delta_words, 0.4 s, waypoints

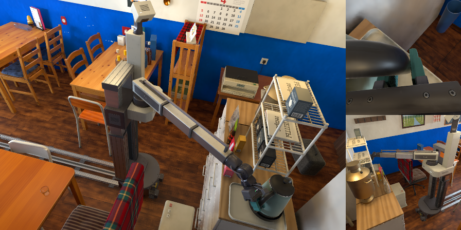R 518 1009 479, 43 61 -67, -82 -5 -57, 23. Base. Camera 2169, 6 67 74, 100 -9 0

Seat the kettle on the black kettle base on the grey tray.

R left 2 down 9 away 2 tipaway 1 tipright 2 close 23 B500500500
